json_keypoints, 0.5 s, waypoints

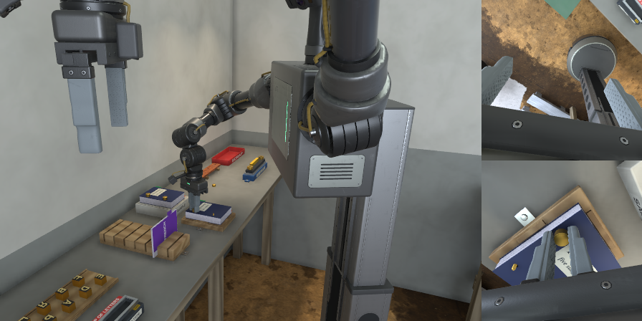R 371 -388 64, 0 0 -100, 65 -76 0, 17. L 427 444 573, 0 0 -100, 0 -100 0, 110. Base. Camera 307 857 668, -8 -95 -31, -100 8 2
{"right": {"points": [371.1, -388.5, 184.4, 359.6, -374.4, 64.4, 383.4, -402.2, 64.4]}, "left": {"points": [426.7, 444.2, 693.1, 426.7, 379.2, 573.1, 426.6, 509.2, 573.1]}, "base": [0.0, 0.0, 0.000]}

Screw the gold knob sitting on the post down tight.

{"right": {"points": [371.4, -388.0, 184.3, 377.2, -375.4, 64.3, 366.1, -401.1, 64.3]}, "left": {"points": [426.3, 443.9, 693.3, 426.3, 378.9, 573.3, 426.2, 508.9, 573.4]}}
